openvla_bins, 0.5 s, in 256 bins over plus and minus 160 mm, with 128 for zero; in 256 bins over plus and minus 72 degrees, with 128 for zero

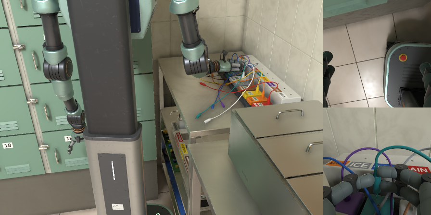R 413 -229 1732, 91 -15 39, 41 44 -80, 4, tips 0 -12 130, 12 8 130, -12 10 131. L -403 227 1729, 1 79 62, 100 5 -8, 126, tips 0 75 145, 12 -74 147, -12 -74 147. Base. Camera 1641, -3 -87 -49

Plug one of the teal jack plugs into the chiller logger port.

126 137 131 127 128 128 1 128 128 128 128 128 128 128 128 128 128 128 128 128 128 128 255 128 128 128 128 128 128 128 128 128 128 128 128
